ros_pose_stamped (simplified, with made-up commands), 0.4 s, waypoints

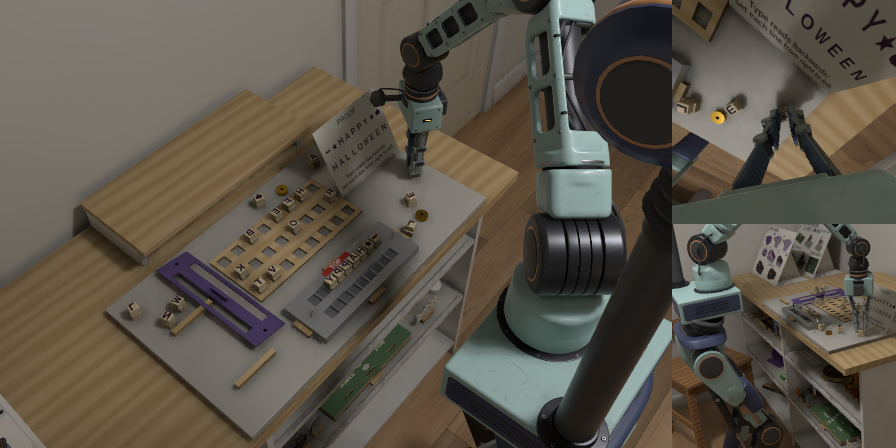R 466 -279 54, 0 0 -100, 81 -59 0, 15. Base. Camera -126 626 1095, 44 -49 -76, -76 -65 -2
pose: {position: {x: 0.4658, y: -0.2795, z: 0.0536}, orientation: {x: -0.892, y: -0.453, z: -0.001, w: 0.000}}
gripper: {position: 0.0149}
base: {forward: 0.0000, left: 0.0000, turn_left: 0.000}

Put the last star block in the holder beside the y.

pose: {position: {x: 0.4652, y: -0.2744, z: 0.0852}, orientation: {x: -0.890, y: -0.457, z: -0.001, w: 0.000}}
gripper: {position: 0.0080}
base: {forward: -0.0001, left: -0.0001, turn_left: 0.000}
